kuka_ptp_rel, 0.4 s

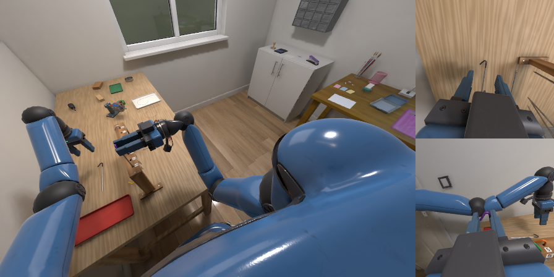R joints -6 21 122 86 -86 -36, 461 48 1108, -1 100 0, 100 1 0, 26. L joints 3 61 50 2 -108 -13, 736 244 913, 5 -2 -100, -17 -98 2, 50. Torso joints 536. Base. Head -33 50. Camera 95 -42 1458, 54 -35 -77, -54 -84 0

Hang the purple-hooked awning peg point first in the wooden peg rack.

R: PTP_REL {A1 0.04, A2 -8.05, A3 -5.32, A4 0.54, A5 0.57, A6 -13.44}
R: GRIP(0.0)
L: PTP_REL {A1 0.01, A2 0.03, A3 -0.11, A4 0.00, A5 0.07, A6 -0.01}
